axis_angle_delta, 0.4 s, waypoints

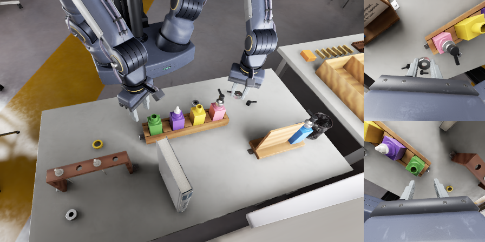R 425 -142 161, 0 0 -100, 55 -83 0, 50. L 482 224 144, 0 0 -100, -69 -72 0, 30. Base. Camera 826 -215 693, -48 28 -83, 44 90 5

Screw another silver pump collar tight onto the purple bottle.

right position: -2.2 -11.4 -3.5; rotation: -0.98 0.19 -0.03 0.2
left position: -0.8 -8.8 6.0; rotation: 0.00 0.00 1.00 41.4; gripper: 2.0
base: 0.0 0.0 0.0
